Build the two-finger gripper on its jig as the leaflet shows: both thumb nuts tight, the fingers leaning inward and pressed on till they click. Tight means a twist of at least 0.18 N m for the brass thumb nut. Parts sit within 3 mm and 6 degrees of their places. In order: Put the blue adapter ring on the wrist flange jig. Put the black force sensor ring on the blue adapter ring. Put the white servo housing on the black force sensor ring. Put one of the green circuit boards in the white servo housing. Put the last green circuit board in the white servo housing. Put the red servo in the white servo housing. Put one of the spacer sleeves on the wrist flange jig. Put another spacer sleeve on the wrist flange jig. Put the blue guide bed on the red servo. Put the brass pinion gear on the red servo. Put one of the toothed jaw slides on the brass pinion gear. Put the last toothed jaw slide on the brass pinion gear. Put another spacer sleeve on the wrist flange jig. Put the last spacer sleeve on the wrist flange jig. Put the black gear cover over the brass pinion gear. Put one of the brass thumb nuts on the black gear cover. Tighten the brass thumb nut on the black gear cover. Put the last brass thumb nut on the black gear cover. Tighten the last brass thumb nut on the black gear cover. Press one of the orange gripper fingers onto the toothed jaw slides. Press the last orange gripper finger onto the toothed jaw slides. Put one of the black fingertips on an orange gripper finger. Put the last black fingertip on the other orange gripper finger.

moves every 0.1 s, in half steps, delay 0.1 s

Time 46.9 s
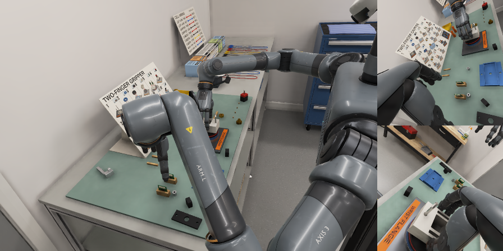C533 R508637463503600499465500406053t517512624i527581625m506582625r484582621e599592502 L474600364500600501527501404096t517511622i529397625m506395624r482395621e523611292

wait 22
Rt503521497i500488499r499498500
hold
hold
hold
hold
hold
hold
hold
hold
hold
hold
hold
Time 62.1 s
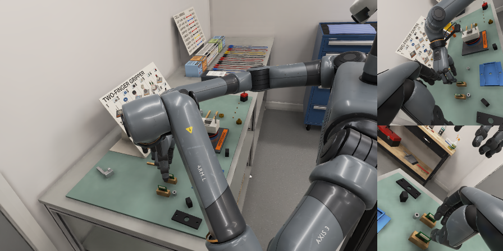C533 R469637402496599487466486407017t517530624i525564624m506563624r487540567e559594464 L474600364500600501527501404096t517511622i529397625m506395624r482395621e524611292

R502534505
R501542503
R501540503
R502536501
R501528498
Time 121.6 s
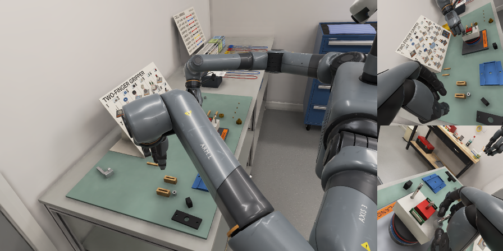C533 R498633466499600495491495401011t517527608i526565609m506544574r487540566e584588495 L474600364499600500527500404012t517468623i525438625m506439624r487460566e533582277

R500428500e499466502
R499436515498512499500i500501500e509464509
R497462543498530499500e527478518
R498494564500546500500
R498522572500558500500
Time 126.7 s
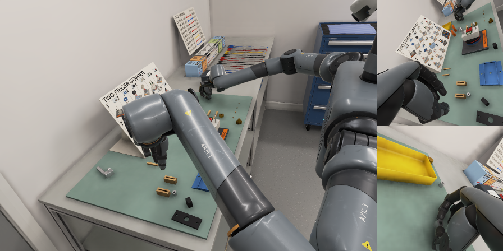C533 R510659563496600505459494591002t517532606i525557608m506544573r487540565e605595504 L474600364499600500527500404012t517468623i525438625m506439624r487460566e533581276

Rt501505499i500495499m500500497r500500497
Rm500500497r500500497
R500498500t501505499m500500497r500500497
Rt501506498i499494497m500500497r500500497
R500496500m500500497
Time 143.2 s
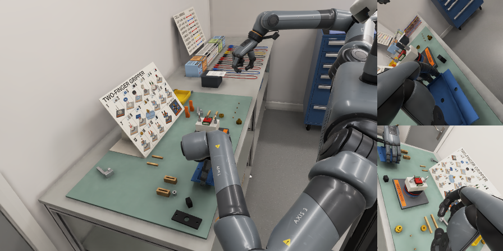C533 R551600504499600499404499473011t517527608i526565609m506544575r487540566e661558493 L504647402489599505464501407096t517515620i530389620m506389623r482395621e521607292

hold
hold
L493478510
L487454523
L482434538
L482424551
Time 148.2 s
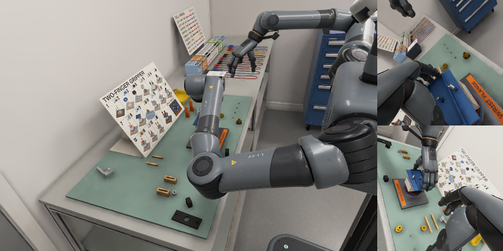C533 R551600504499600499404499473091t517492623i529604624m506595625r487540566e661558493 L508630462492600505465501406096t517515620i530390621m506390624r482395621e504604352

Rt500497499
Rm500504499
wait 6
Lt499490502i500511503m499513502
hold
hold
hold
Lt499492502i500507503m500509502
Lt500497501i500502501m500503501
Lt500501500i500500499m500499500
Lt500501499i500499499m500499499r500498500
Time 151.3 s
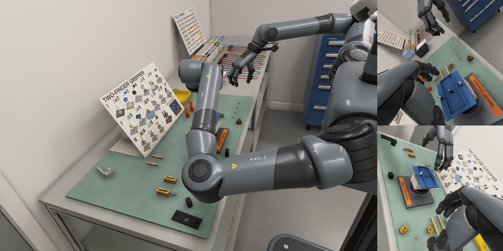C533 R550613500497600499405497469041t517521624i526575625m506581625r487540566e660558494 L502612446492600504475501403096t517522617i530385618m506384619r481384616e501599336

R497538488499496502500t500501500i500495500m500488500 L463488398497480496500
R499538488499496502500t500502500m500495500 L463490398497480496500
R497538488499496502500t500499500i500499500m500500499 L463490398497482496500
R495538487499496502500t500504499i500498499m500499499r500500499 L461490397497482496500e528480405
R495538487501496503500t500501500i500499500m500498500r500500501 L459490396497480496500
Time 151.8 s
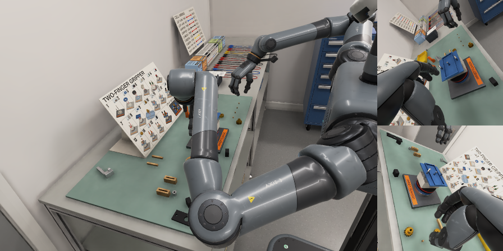C533 R549622497496600498406496466028t517525624i525568625m506570624r487540566e659558495 L493609420494600502491501400096t517522617i530385618m506384619r481384616e505598315

R497538488501496503500t500502499i500499500m500499500r500500501 L461488397497480496500
R497538488499496502500t500505499i500497500m500498500r500500498 L462486395499480497500
R497536488499496502500t500499500i500500501m500499500r500500499 L463486398499480497500
R497538488499496502500t500500501i500499500 L461484397498480495500
R497538488499496502500t500497501i500501500m500500501r500500501 L463482398500480496500
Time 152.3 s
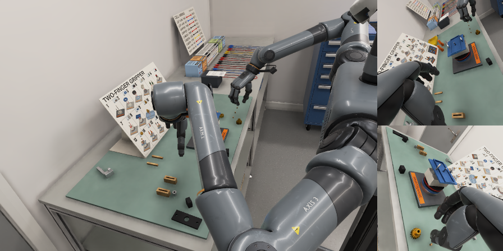C533 R548633493494600498408494462021t517529623i525566625m506568624r487540565e656559496 L483606392496600501510501401096t517522617i530385618m506384619r481384616e518591291

R496536489499496502500i500501500r500500501 L465480403499482497500
R498532490 L468480411497484496500
R499520493 L474484430499488497500
L482490449498492499500
L489494472
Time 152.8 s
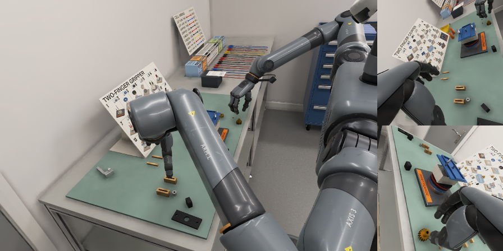C533 R547641491493600497409493460025t517526624i525567625m506568625r487540566e652560498 L475601368499600501525501403096t517522617i530385618m506384619r481384616e530587279

L495498491
hold
hold
R499516502
R499534502
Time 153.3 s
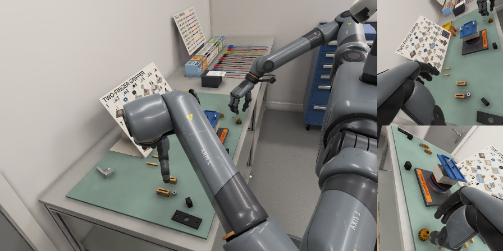C533 R547641491493600497409493460025t517526624i525567625m506568625r487540566e652560498 L474600364499600500526500404096t517522617i530385618m506384619r481384616e531588278

R499542502
R499540502
R500536500
R501530498
R500516500
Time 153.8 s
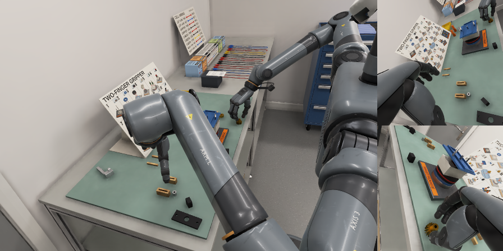C533 R547652491494600497409493460025t517526624i525567625m506568625r487540566e648561501 L474600364499600500527500404096t517522617i530385618m506384619r481384616e531588278

hold
hold
Rt500503500i500496500m500497500
Rt500505500i499494500m500494500
Ri499494500
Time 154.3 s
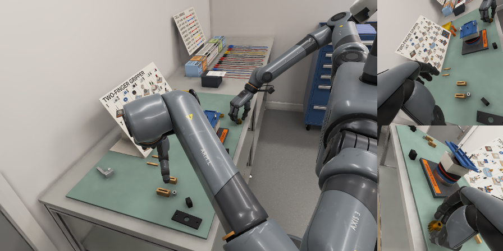C533 R547654491494600497409493460019t517529624i525564625m506565625r487540566e647562501 L474600364499600500527500404096t517522617i530385618m506384619r481384616e531588278

Rt500504500i499494500m500494500
Rt500504500i499494500m500494500
Rt500504500i499493500m500494500
Rt500504500i500499499m500500499
Rt500504498i500497498m500497498
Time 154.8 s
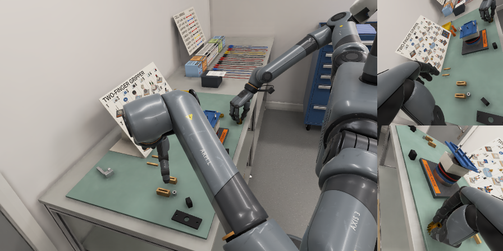C533 R547654491493600497409493460009t517533624i524557626m506558626r487540566e647562501 L474600364499600500527500404096t517522617i530385618m506384619r481384616e531588278

Rt501509497i500495498m500495497r500500497
Rt501506498m500496499
R500498500t501506498m500497499r500500497
R500488500t501507498r500500497
R500476500t500508498i500495499m500497499r500500497
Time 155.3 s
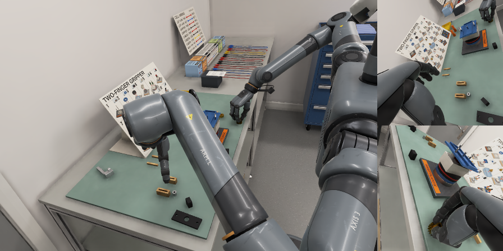C533 R547653491494600497409493460005t517535623i524556625m506556624r487540563e647562501 L474600364499600500527500404096t517522617i530385618m506384619r481384616e531588278

R500466500i500495498r500500497
R501460498r500500497
R500460500
R500468500t501508498r500501498
R500482500
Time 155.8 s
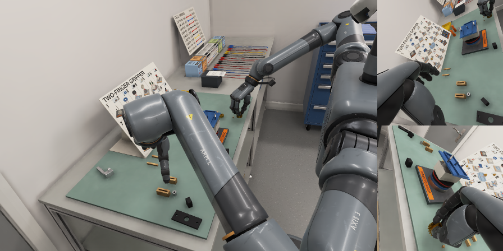C533 R547644491493600497409493460005t517535623i524556624m506556624r487540559e651560499 L474600364499600500527500404096t517522617i530385618m506384619r481384616e531588278

hold
Rm500496498r500501499
hold
R500496500500498500500
R498478499500490500500
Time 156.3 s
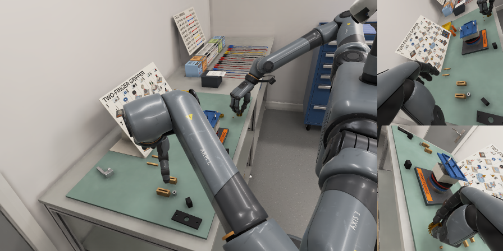C533 R547642491494600497409493459005t517535623i524556624m506556624r487542557e652560499 L474600364499600500527500404096t517522617i530385618m506384619r481384616e531588278

R493456497503482499500
R476438486503468499500
R460432472501454498500r500501499
R440440458500448500500t502509497
R425454448500446500500t502510496i500494498m500495498e394484522
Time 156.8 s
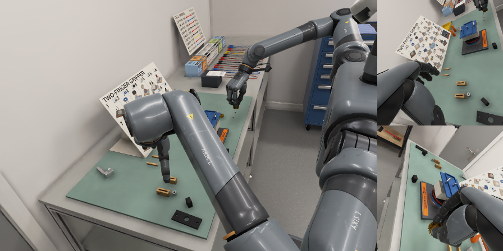C533 R539627485494600497428494431004t517535623i524556624m506556624r486543556e642558502 L474600364499600500527500404096t517522617i530385618m506384619r481384616e531588278

R418462445501446498500t502512496
R419464443503446499500i499493498
R420468441502446501500t501511497
R421470444500446500500e376504485
R427478449500452500500e383506475
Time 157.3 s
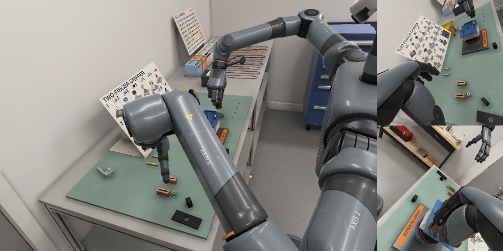C533 R519618471497600496467495406004t518536623i524556625m506556624r486543556e615556503 L474600364499600500527500404096t517522617i530385618m506384619r481384616e531588278

R439488457501460503500e407508473
R464510474499478502500
R487524489500494500500
R500520500
Rt500507498i500495498m500497498
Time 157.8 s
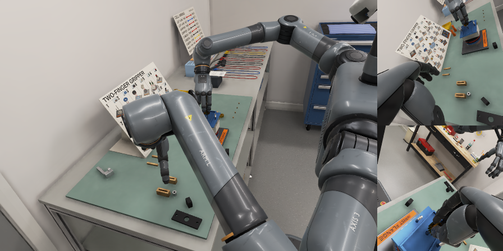C533 R508619462498600496491496401004t518536623i524556625m506556624r486543556e594559498 L474600364499600500527500404096t517522617i530385618m506384619r481384616e531588278

hold
hold
R498504499m500497499
R497508501499500497500
R499510502
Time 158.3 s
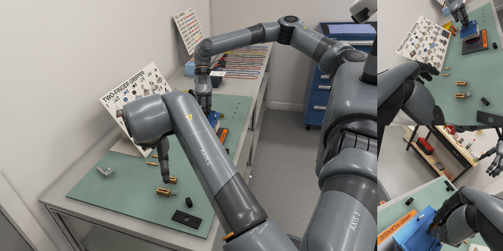C533 R508620463498600496490496401004t517535623i524556625m506556624r486543556e594560498 L474600364499600500527500404096t517522617i530385618m506384619r481384616e531588278

R500510500
hold
hold
hold
R500508500
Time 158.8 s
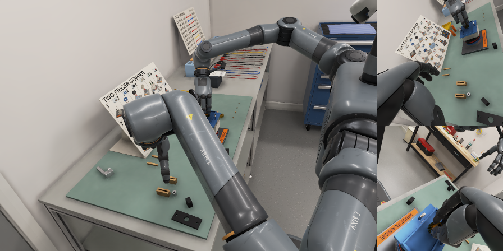C533 R508622463499600495490495401004t517535623i524556625m506556624r486543556e593561498 L474600364499600500527500404096t517522617i530385618m506384619r481384616e531588278

R500516500
R500516500503498499500
R500510500
R500504500500500500500
hold
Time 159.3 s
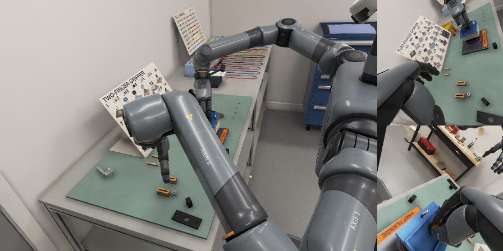C533 R508625463499600496491496400004t517535623i524556625m506556624r486543556e592562498 L474600364499600500527500404096t517522617i530385618m506384619r481384616e531588278

R500500500
hold
Rt501506498i500497499m500497499
Rt500502500i500499500m500499500
Rt500499500i500501500m500501500
Rt500499500i500501500m500502500
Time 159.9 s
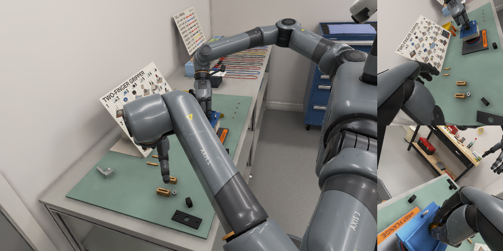C533 R508625463499600496491496401006t517534624i524557625m506556624r486543556e592562498 L474600364499600500527500404096t517522617i530385618m506384619r481384616e531588278

Rt500499500i500502500m500502500
Rt500498500i500503500m500503500
Rt500494500i501507500m500506500r500499502
Ri501507500m500507500r500499505
Rt500497500r500499505
Rr500499505
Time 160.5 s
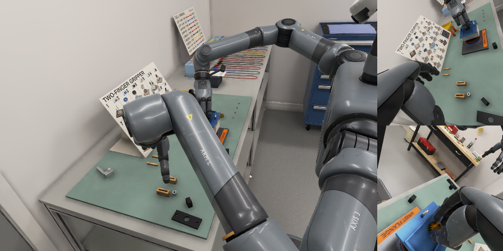C533 R508625463499600496491496401020t517528624i525565625m506564624r487542559e592562498 L474600364499600500527500404096t517522617i530385618m506384619r481384616e531588278

R500498500r500499505
R500480500r500499505
R504458502500504500500
R519446516500518500500e539468508
R535442533500532500500e569460513
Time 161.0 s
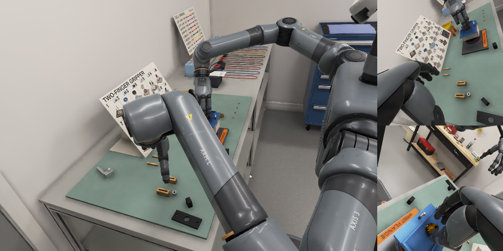C533 R508621463499600496490496401021t517528624i525566625m506566624r487540566e593560498 L474600364499600500527500404096t517522617i530385618m506384619r481384616e531588278

R553450548502544501500
R565464558503552499500
R571474565501554498500
R569476564501554498500
R568478562501554498500
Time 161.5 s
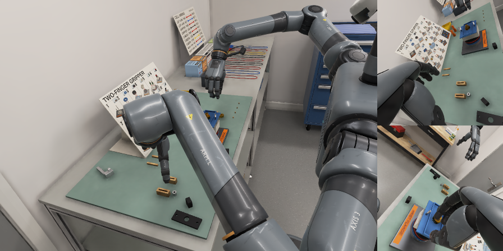C533 R522609476498600498450497414021t517528624i525566625m506566624r487540567e620553502 L474600364499600500527500404096t517522617i530385618m506384619r481384616e531588278

R570476563501552498500
R570476563501552498500
R567478564501552498500
R562480559501550498500
R555482551501542498500
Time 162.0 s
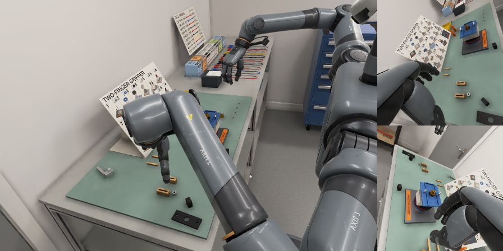C533 R541603494498600499414498449021t517528624i525566625m506566624r487540567e649555498 L474600364499600500527500404096t517522617i530385618m506384619r481384616e531588278

R543486541501530498500
R531490528501518498500
R515496514501510498500
R505500504
hold
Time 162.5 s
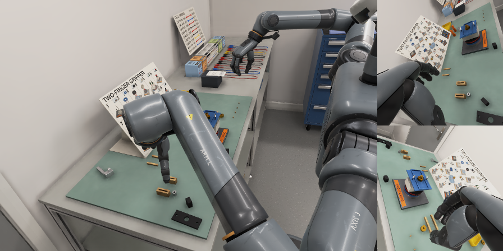C533 R551600504499600500404498473021t517528624i525566625m506566624r487540567e661558493 L474600364499600500527500404096t517522617i530385618m506384619r481384616e531588278

hold
hold
B500500505
B500500514
B500500526
R496498498 L499500497 B500500537
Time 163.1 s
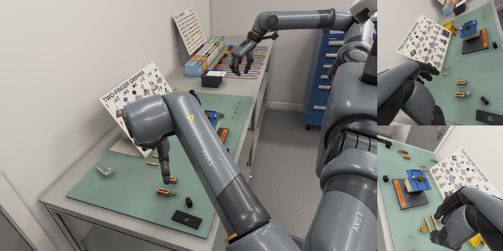C533 R550600503499600500404499472021t517528624i525566625m506566624r487540567e659558494 L474600362499600500528500404096t517522617i530385618m506384619r481384616e532588277

L500500496 B500500546
B500500553
R499500497500498500500 L501500498 B500500560
B500500566
L501500498 B500500571
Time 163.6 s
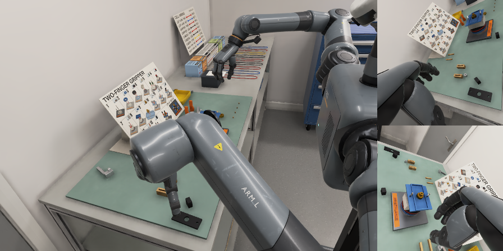C533 R527600488499600499411499454021t517528624i525566625m506566624r487540567e637558500 L479600337499600499545500411096t517522617i530385618m506384619r481384616e552588263

B500500575
B500500578
L501500498500498500500 B500500580
B500500581
B500500579
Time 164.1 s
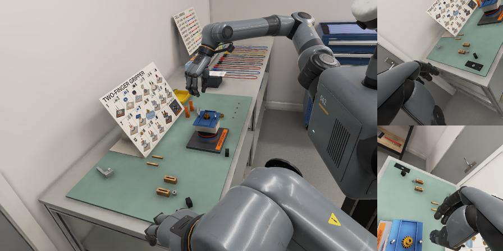C533 R497600455499600499430499429021t517528624i525566625m506566624r487540567e593558499 L498600295499600499571500430096t517522617i530385618m506384619r481384616e594588247

B500500575
B500500570
B500500565
L499498502 B500500559
B500500551
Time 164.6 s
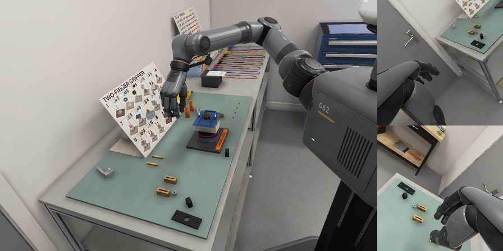C533 R481600422500600499450499414021t517528624i525566625m506566624r487540567e567558490 L522600268499600499586500449096t517522617i530385618m506384619r481384616e623588246

B500500542
R501500503 L499500502 B500500533
L499500502500502500500 B500500523
B500500513
R500500504500502500500 L498500504
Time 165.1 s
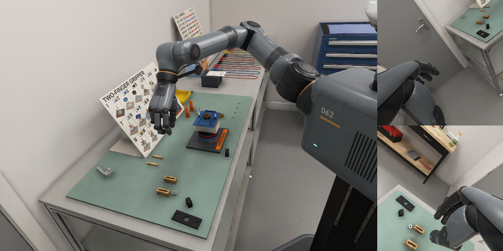C533 R476600401500600499464499407021t517528624i525566625m506566624r487540567e550558481 L540600254499600499593500463096t517522617i530385618m506384619r481384616e643588248

hold
hold
hold
hold
hold
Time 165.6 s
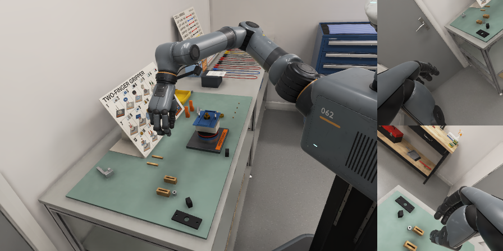C533 R476600401500600499463499407021t517528624i525566625m506566624r487540567e550558481 L540600255499600499593500463096t517522617i530385618m506384619r481384616e643588248

Rt500497501i501504501m500498499
Rt499487502i501516503m500487489
Rt500473501i503529501m500482473
Rt500467498i503531498m500483461
Rt500473496i502522496m500492469
Rm500498480
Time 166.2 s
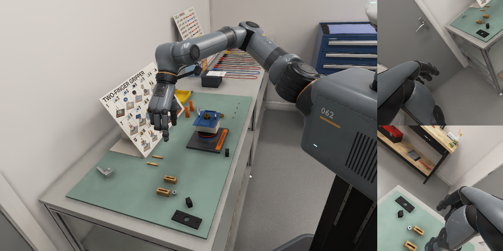C533 R476600401500600499463499407058t517497624i528599626m506545589r487540567e550558481 L540600255499600499593500463096t517522617i530385618m506384619r481384616e643588248

Rm500499491
Rm500500496
hold
hold
Rt501500500
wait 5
R482510505500502500500t500512502i500497500
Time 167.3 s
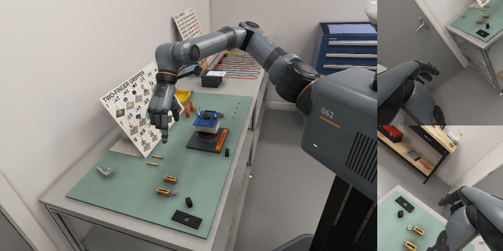C533 R476600401500600499463499407069t517488622i529602625m506544575r487540567e550558481 L540600255499600499593500463096t517522617i530385618m506384619r481384616e643588248

R463524509500506500500t500517502i499491500
R445536513500512500500t500516501i499490500
R432542516499516502500t499512500i499493499
R424546519499518502500t499512500i499492499
R419550521499520502500t500509500i499490500
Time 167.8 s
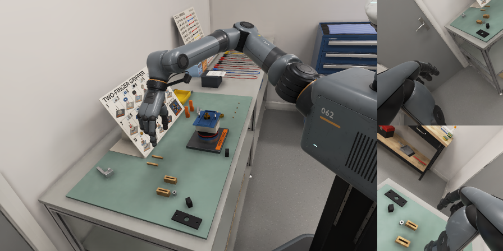C533 R464607403500600499456499410045t517506624i528591625m506544575r487540567e545557479 L540600255499600499593500463096t517522617i530385618m506384619r481384616e643588248

R418550518499520502500i499489500
R418550518499520502500t500503500i500499500m500500499
R417552520499520502500t500498500i500499500
R417552520498520504500i500497500
R419550521498520504500t500503500i499491499m500500499r500500499
